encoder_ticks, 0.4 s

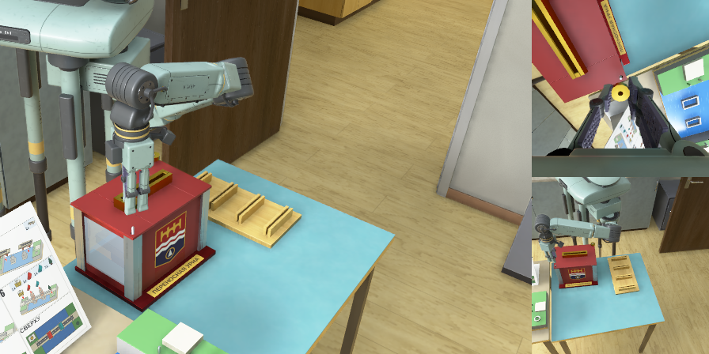R joints 24 124 76 84 57 105 -158, 356 -471 1039, 0 0 -100, 66 -75 0, 26. Torso joints 548. Base. Camera 675 -1481 1795, -5 84 -54, 99 13 11
2322,3453,2914,2999,2694,3245,254,26,548,0,0,2048

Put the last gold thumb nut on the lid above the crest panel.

2315,3451,2918,3013,2694,3233,235,0,548,0,0,2048
